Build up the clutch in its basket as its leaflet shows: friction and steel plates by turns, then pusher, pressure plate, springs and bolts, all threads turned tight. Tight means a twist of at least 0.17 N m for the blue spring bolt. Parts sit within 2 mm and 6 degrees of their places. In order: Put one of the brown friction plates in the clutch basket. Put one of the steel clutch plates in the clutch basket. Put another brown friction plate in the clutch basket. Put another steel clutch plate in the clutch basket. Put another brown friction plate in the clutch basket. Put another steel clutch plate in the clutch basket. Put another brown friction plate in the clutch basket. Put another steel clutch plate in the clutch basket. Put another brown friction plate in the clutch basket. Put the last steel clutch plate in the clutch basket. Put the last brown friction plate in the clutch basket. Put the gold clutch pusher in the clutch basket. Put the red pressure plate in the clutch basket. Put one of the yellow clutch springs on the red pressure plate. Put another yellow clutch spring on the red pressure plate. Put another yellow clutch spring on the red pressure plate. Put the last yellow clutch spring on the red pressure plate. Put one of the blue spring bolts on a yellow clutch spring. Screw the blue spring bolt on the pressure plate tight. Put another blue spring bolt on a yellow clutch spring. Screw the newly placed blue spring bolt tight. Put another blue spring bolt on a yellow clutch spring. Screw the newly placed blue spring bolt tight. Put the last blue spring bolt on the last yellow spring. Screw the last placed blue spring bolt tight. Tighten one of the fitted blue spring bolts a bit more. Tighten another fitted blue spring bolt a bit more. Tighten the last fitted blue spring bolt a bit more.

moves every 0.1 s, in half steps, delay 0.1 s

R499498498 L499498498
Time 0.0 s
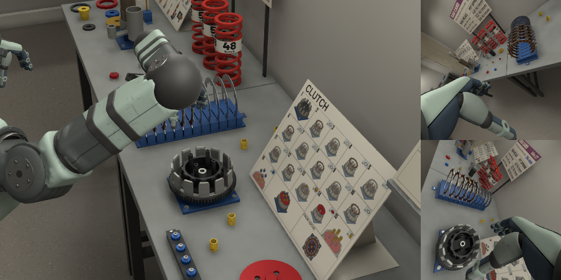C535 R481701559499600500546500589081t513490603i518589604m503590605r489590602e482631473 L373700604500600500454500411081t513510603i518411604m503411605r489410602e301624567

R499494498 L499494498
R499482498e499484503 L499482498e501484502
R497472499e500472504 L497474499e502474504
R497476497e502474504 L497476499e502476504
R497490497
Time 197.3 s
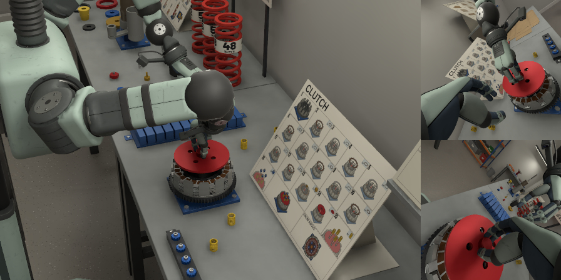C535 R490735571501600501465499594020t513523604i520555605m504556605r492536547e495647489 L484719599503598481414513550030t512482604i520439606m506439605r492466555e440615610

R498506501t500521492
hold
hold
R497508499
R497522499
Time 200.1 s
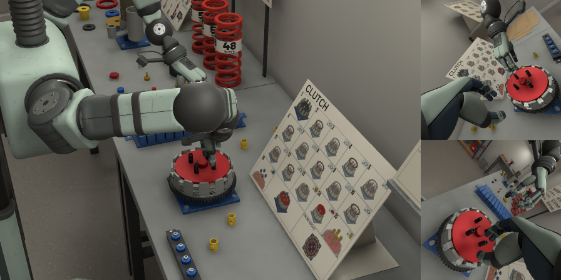C535 R497733558501600501480499598029t512518604i520560605m505561605r492534552e490647476 L483719599504598481414513550030t512482604i520439606m506439605r492466555e440616610

R537546429498514501500r500500502
R531554441500512500500
R520552461500508500500r500500501
R508542483
R501526497
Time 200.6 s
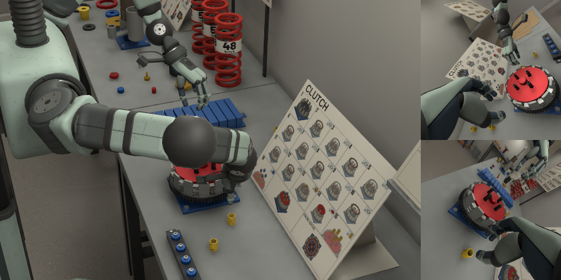C535 R507747540500600501492499600030t513518605i520560605m505561605r492534555e487656465 L484719599503598481414513550030t512482604i520439606m506439605r492466555e441615610

R498508501
hold
hold
R500512500
R502526499
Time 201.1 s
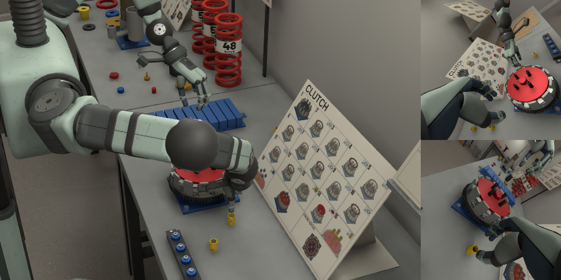C535 R507750540500600500492500600030t513518605i520560605m505561605r492534556e488657466 L484719599503598481414513550030t512482604i520439606m506439605r492466555e441615610

R502532499
R500532500
R497530499
R496524500t500503500i500499501m500498500
R498512501t500506500i500496501m500495500
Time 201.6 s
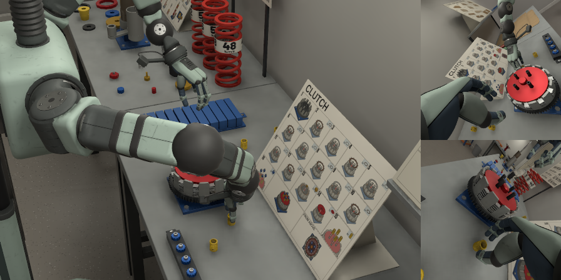C535 R508759539500600500492500600030t513518605i520560605m505561605r492534556e490662469 L484719599503598481414512550030t512482604i520439606m506439605r492466555e441615610

R498504501i500495500m500495500
Rt500505500i500493500m500494500
Rt500505500i500493500m500494500
Rt500505500i500494500m500494500
Rt500505500i500493500m500494500
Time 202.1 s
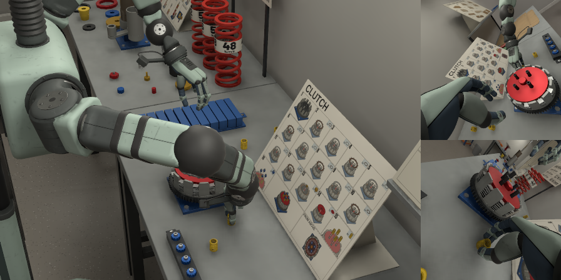C535 R508761539500600500492500600016t513525605i520553606m505554606r492534556e491663470 L484719599503598481414513550030t512482604i520439606m506439605r492466555e441615610

Rt500504499i500497499m500498499
Rt501510497i499495498m500497498r500500498
Rt501515495i498494497m500495497
Rt501516494i498493497m499494497r500500497
Rt501516495i498491497m499492497
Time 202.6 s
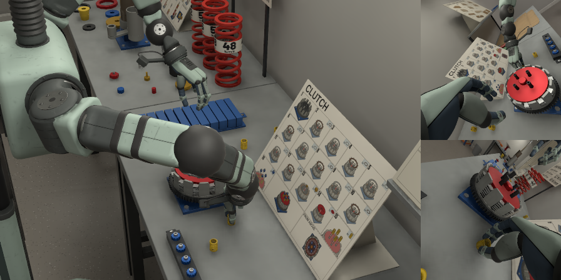C535 R508761539500600500492500600011t513527605i520551606m506552605r492534554e491663469 L484719599503598481414513550030t512482604i520439606m506439605r492466555e441615610

Rt501515495r500500498
R498496501r500500498
R498484501r500500498
R496468502
R495452504r500500498
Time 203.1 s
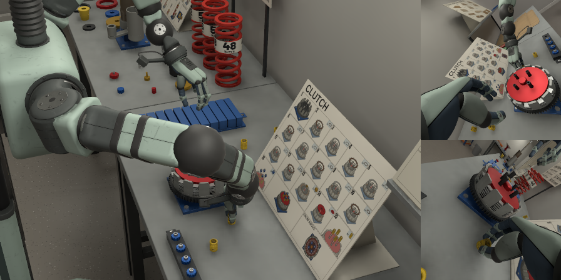C535 R508759539500600501492499600011t513528605i520551606m505551605r492534551e490662469 L484719599503598481414512550030t512482604i520439606m506439605r492466555e441615610

R495440509e489474490
R490432522e491470493
R485424537r500501498e495466504
R482424549e501462517
R477428558
